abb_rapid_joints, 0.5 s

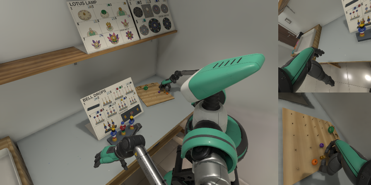R joints 93 109 -106 87 117 -35 -39, 357 -642 24, 1 -1 -100, 100 0 1, 14, tips 17 26 107, 17 67 108, 7 44 74, -10 40 66, -22 39 59. L joints 51 98 -26 136 81 -71 45, 415 299 231, -1 0 -100, -100 0 1, 96, tips 15 12 123, 21 -106 124, 4 -106 125, -13 -107 122, -28 -104 102. Torso joints 223. Base. Camera 180 654 883, 26 -78 -56, -95 -31 0
T_ROB_R: MoveAbsJ [92.6,109.2,-106.4,86.6,117.4,-35.3,-39.2], vmax, fine, tool0;
T_ROB_R: g_MoveTo 14.0;
T_ROB_R: Set_thumb [16.9,26.4,106.7];
T_ROB_R: Set_index [17.2,67.2,107.9];
T_ROB_R: Set_middle [6.6,43.6,73.7];
T_ROB_R: Set_ring [-10.1,40.1,65.8];
T_ROB_R: Set_little [-21.7,39.4,59.1];
T_ROB_L: MoveAbsJ [50.7,97.9,-25.8,136.1,80.7,-70.5,45.4], vmax, fine, tool0;
T_ROB_L: g_MoveTo 96.0;
T_ROB_L: Set_thumb [15.1,12.0,123.1];
T_ROB_L: Set_index [21.1,-105.7,124.2];
T_ROB_L: Set_middle [4.0,-106.2,125.3];
T_ROB_L: Set_ring [-12.5,-106.9,121.6];
T_ROB_L: Set_little [-28.1,-104.4,102.2];
Set_torso [223.5];
Set_base [0.0,0.0,0.0];

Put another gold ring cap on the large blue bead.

T_ROB_R: MoveAbsJ [92.9,108.3,-108.9,85.8,119.2,-33.4,-41.0], vmax, fine, tool0;
T_ROB_R: g_MoveTo 13.9;
T_ROB_R: Set_index [16.5,66.9,108.2];
T_ROB_R: Set_middle [6.6,43.7,73.6];
T_ROB_R: Set_ring [-10.1,40.2,65.4];
T_ROB_R: Set_little [-21.0,39.5,58.6];
